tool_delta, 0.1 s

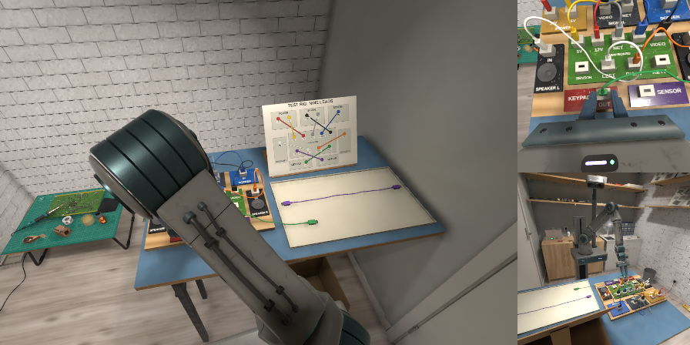R -206 678 481, -11 82 56, 98 0 20, 26. Base. Head -16 43. Camera 1550, 0 68 73, 100 0 0

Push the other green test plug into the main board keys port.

R510505467499497496497 B500500500
